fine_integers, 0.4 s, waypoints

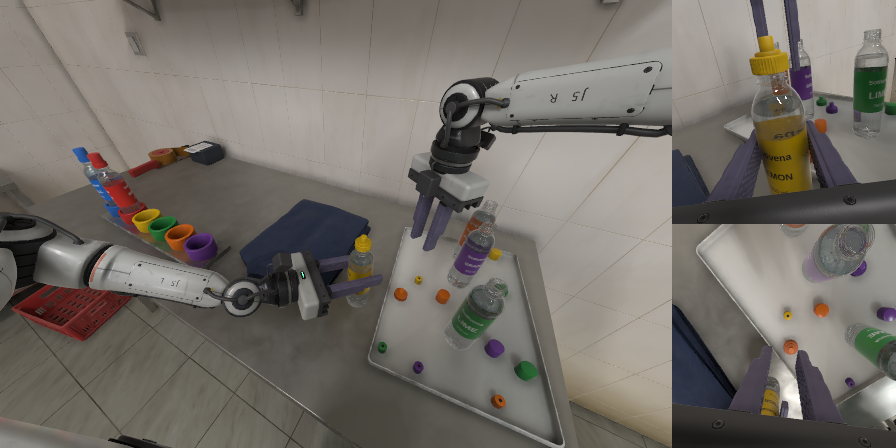R 534 -79 172, -1 0 -100, -80 -59 0, 30. L 474 23 109, 57 -81 -17, -82 -57 0, 50. Base. Head 14 40. Camera 152 20 505, 74 18 -64, 24 -97 0
53363,-7863,17247,-28039,14164,134,3026,47442,2349,10924,18037,-9368,15189,4981,0,0,0,2395,6999

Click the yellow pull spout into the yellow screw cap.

54924,-10567,7127,-28828,12444,-60,3026,47410,2352,10938,18024,-9313,15307,4716,24,-10,-5,2419,7001
